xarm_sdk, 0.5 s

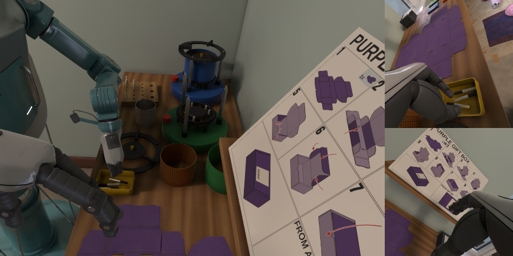R 523 -408 445, 29 0 -96, 96 0 29, 96, tips 15 -12 123, 21 106 124, 4 106 125. L 406 -15 64, -13 14 -98, -58 79 19, 8, tips 15 -30 124, 15 -64 125, 6 -43 73. Base. Camera 654 -555 710, -3 78 -63, 99 12 10
right.set_servo_cartesian([523.4, -407.8, 445.3, 162.9, -0.1, 90.1])
right.set_gripper_position(850)
right.move_thumb(15.0, -12.0, 123.1)
right.move_index(21.2, 105.6, 124.3)
right.move_middle(4.1, 106.3, 125.3)
left.set_servo_cartesian([405.7, -15.3, 63.6, 168.9, -1.3, -143.7])
left.set_gripper_position(73)
left.move_thumb(15.0, -30.5, 124.1)
left.move_index(15.4, -64.0, 125.1)
left.move_middle(6.5, -43.4, 72.8)
base.move(0.0, 0.0, 0.0)

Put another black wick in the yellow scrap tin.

left.set_servo_cartesian([417.3, -3.3, 114.6, 169.7, -2.5, -137.6])
left.set_gripper_position(69)
left.move_thumb(15.2, -30.9, 124.1)
left.move_index(15.4, -63.3, 125.1)
left.move_middle(6.4, -43.2, 74.3)
base.move(-0.1, 0.1, 0.0)
